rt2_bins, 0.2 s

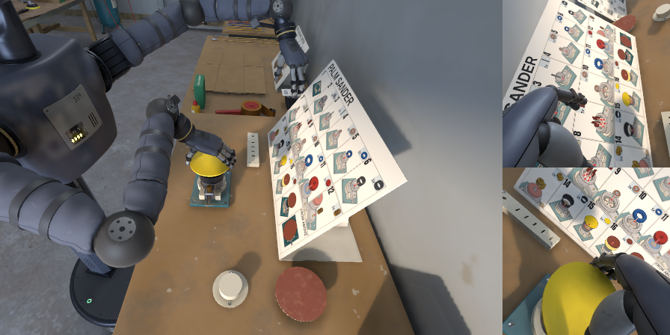R 419 106 115, 1 4 -100, 94 34 3, 96, tips 15 -22 118, 21 113 120, 4 111 123, -12 109 121, -28 106 101. L 601 361 274, 0 0 -100, -64 77 0, 96, tips 15 12 123, 24 -105 124, 7 -107 125, -10 -40 66, -21 -39 59. Base. Camera 624 -430 656, -10 70 -70, 98 20 6

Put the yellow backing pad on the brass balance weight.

0 128 128 124 128 128 128 0 128 128 128 128 128 128 128 128 128 128 128 128 128 128 128 128 128 128 128 128 128 0 128 128 128 128 128 128 128 128 128 128 128 128 128 128 128 128 128 128
